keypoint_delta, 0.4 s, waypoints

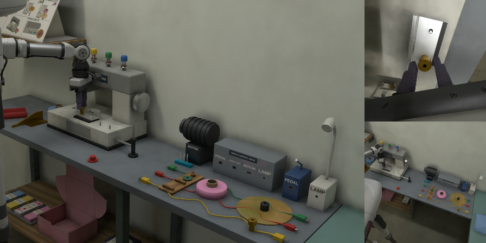R -385 580 1822, 1 100 0, -24 0 -97, 32. Base. Camera 708, 2 33 94, 100 -5 0

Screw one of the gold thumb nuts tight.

R501499499519501472480501531 B500500500
